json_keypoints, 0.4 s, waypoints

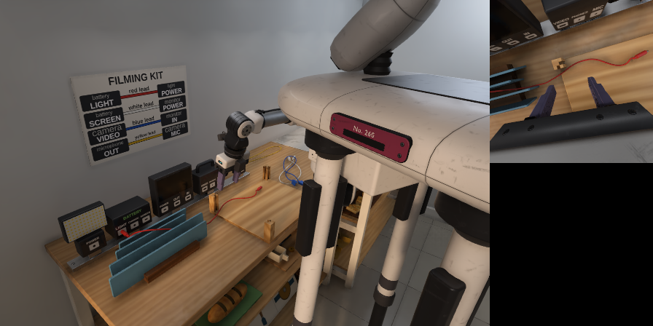R 530 191 132, 24 8 -97, 37 -93 1, 62. Base. Camera -280 520 606, 82 -40 -42, -43 -90 1
{"arm": {"points": [502.2, 180.4, 248.5, 515.5, 228.7, 132.0, 545.4, 152.5, 132.6]}, "base": [0.0, 0.0, 0.000]}

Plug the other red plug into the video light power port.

{"arm": {"points": [468.4, 269.0, 250.9, 447.1, 309.1, 132.5, 513.2, 260.7, 132.5]}, "base": [-0.1, -0.1, 0.000]}
